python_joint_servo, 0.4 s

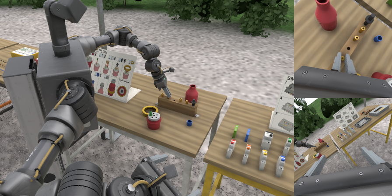R joints 109 129 -73 116 -63 39 -92, 279 -586 1196, 81 41 -42, 33 -91 -25, 110. L joints 90 32 -101 104 -59 -22 -49, 600 157 951, 42 -21 -88, -44 -90 0, 13. Torso joints 768. Base. Camera 67 -942 1684, 29 80 -53, 94 -34 0
right.servo_j([1.900, 2.247, -1.280, 2.020, -1.105, 0.674, -1.610])
right.gripper.move(0.110)
left.servo_j([1.579, 0.563, -1.760, 1.820, -1.023, -0.378, -0.852])
left.gripper.move(0.013)
torso.move(0.768)
base.move(0.000, 0.000, 0.000)

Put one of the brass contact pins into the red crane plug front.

right.servo_j([1.900, 2.248, -1.280, 2.019, -1.106, 0.675, -1.611])
left.servo_j([1.640, 0.566, -1.732, 1.847, -1.086, -0.329, -0.804])
left.gripper.move(0.009)
